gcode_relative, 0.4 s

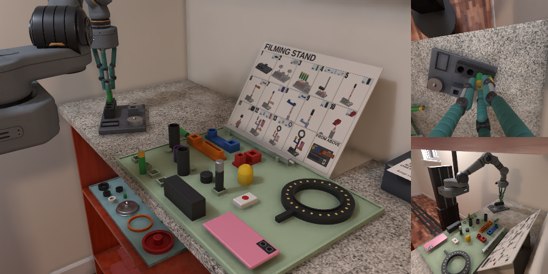R 436 408 992, 0 0 -100, -56 83 0, 17. Camera -2 -810 1386, 52 74 -43, 82 -57 -1

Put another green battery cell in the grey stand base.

G91 G1 X0.0 Y0.0 Z-25.9 A0.0 B0.0 C0.0 S13.0
